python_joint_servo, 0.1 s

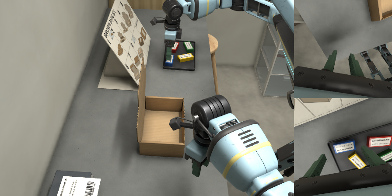R joints 104 64 -80 89 84 -88 31, 523 -441 70, -1 -1 -100, -11 -99 1, 98. L joints 118 60 -81 120 96 -98 25, 432 274 174, 0 -1 -100, -58 -81 1, 34. Torso joints 398. Base. Camera 544 815 901, 5 -74 -67, -100 -7 1
right.servo_j([1.810, 1.124, -1.396, 1.557, 1.465, -1.536, 0.534])
right.gripper.move(0.098)
left.servo_j([2.062, 1.047, -1.416, 2.097, 1.667, -1.705, 0.438])
left.gripper.move(0.034)
torso.move(0.398)
base.move(0.000, 0.000, 0.000)

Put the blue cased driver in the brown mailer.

right.servo_j([1.788, 1.121, -1.400, 1.543, 1.456, -1.510, 0.522])
left.servo_j([2.062, 1.046, -1.417, 2.096, 1.667, -1.705, 0.439])
